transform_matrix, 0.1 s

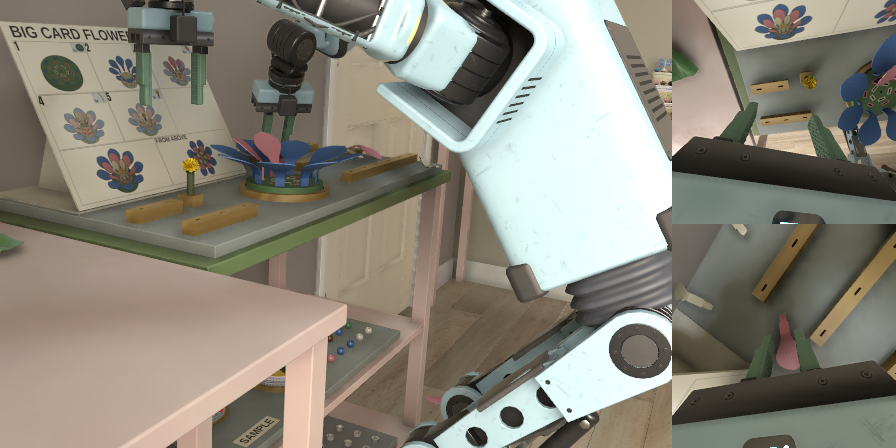R 566 -120 881, 29 -24 -93, -65 -76 -1, 29. L 484 292 991, 0 0 -100, -36 -93 0, 71. Base. Camera -219 1121 1085, 44 -86 -25, -88 -47 5
right matrix: 0.703 -0.649 0.291 0.566 -0.604 -0.760 -0.239 -0.120 0.377 -0.007 -0.926 0.881; gripper: 0.029
left matrix: 0.931 -0.365 -0.005 0.484 -0.365 -0.931 -0.002 0.292 -0.004 0.004 -1.000 0.991; gripper: 0.071
base: 0.000 0.000 0.000

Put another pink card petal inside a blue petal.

right matrix: 0.702 -0.650 0.292 0.566 -0.604 -0.760 -0.240 -0.120 0.378 -0.008 -0.926 0.880; gripper: 0.028
